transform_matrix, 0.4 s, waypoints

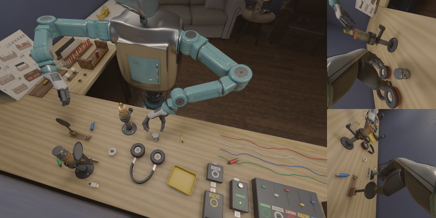R 491 -293 232, 40 -5 -92, 44 89 14, 27, tips 15 26 124, 21 68 125, 4 68 125. L 459 158 112, 42 6 -90, -15 99 0, 56, tips 15 -12 125, 21 -82 126, 4 -83 125. Base. Camera 834 302 823, -58 -15 -80, -26 97 0
right matrix: -0.807 0.436 0.398 0.491 0.456 0.889 -0.049 -0.293 -0.375 0.142 -0.916 0.232; gripper: 0.027; thumb: 0.015 0.026 0.124; index: 0.021 0.068 0.125; middle: 0.004 0.068 0.125
left matrix: -0.894 -0.146 0.423 0.459 -0.133 0.989 0.060 0.158 -0.427 -0.002 -0.904 0.112; gripper: 0.056; thumb: 0.015 -0.012 0.125; index: 0.021 -0.082 0.126; middle: 0.004 -0.083 0.125
base: 0.000 0.000 0.000

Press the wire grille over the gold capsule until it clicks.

right matrix: -0.807 0.436 0.397 0.491 0.455 0.889 -0.050 -0.293 -0.375 0.141 -0.916 0.232; gripper: 0.026
left matrix: -0.898 -0.145 0.416 0.459 -0.131 0.989 0.064 0.159 -0.421 0.003 -0.907 0.043; thumb: 0.015 -0.011 0.125
